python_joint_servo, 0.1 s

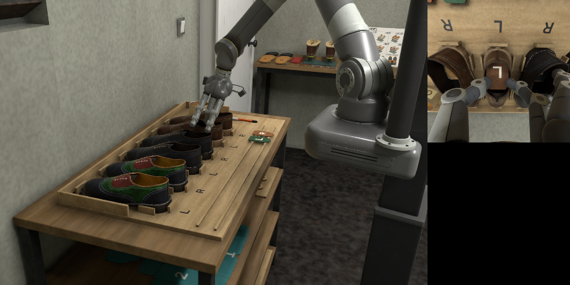R joints 39 37 27 109 -29 31 -108, 617 -130 120, 22 5 -97, -17 98 1, 28, tips 0 -27 176, 30 112 166, 0 25 178, -30 112 167. Torso joints 852. Base. Camera -135 1151 641, 46 -80 -39, -86 -50 2
arm.servo_j([0.674, 0.641, 0.480, 1.909, -0.501, 0.545, -1.881])
arm.gripper.move(0.028)
arm.move_thumb(0.000, -0.027, 0.176)
arm.move_index(0.030, 0.112, 0.166)
arm.move_middle(0.000, 0.025, 0.178)
arm.move_ring(-0.030, 0.112, 0.167)
torso.move(0.852)
base.move(0.000, 0.000, 0.000)

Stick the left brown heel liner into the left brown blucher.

arm.gripper.move(0.013)
arm.move_thumb(0.000, -0.025, 0.175)
arm.move_index(0.030, 0.116, 0.164)
arm.move_middle(0.000, 0.023, 0.177)
arm.move_ring(-0.030, 0.121, 0.160)
